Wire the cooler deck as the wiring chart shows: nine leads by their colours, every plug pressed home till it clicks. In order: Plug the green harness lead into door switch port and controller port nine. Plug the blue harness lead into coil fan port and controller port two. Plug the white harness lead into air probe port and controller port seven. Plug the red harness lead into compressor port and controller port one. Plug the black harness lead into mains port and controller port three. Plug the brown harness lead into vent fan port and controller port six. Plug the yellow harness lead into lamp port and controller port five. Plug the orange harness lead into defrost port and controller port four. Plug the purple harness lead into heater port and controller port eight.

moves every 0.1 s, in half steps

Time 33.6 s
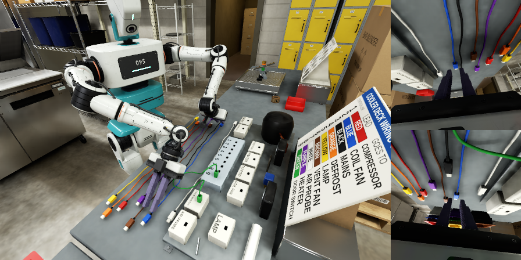C534 R457639344461571441583500445023e416556385 L534639481535570562413500549023e531553502

R490536481 L510536519
R497528494 L503528506e498512495
R500518500 L501518503e497504494
R500508500 L500508500
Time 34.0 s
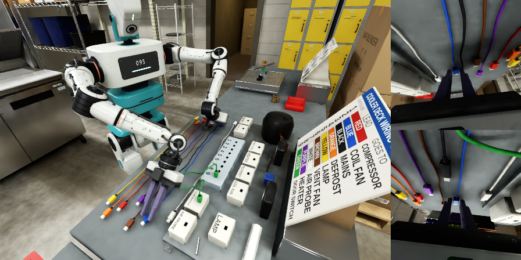C534 R455646341461571441583500445023e416560385 L536646485535570562413500549023e531556502

hold
hold
R500500500500500500477 L500502500500500500477
hold
hold
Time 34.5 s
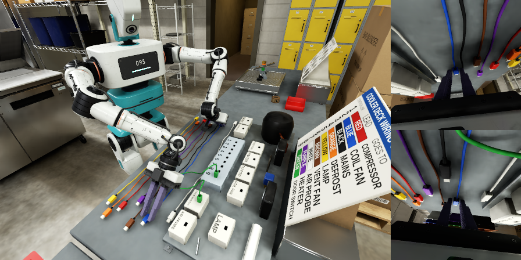C534 R455646341462571441584500445016e416560385 L536646485535570562413500549021e531556502

hold
hold
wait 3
R502496501501502498500 L501498498496498500500
R503486504500504496500 L499494497494496499500
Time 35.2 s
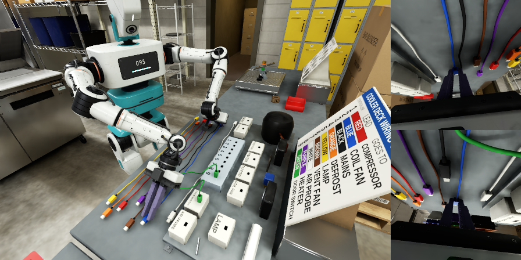C534 R455646341462572442583499444015e416560385 L536646485534571561412501548015e532556502

R505466507503510486500e483466489 L498478495487490495500
R508448511505516478500 L496462491479484493500
R512436515508520472500 L495454488472480492500
R518434521509520471500 L493454487471478491500
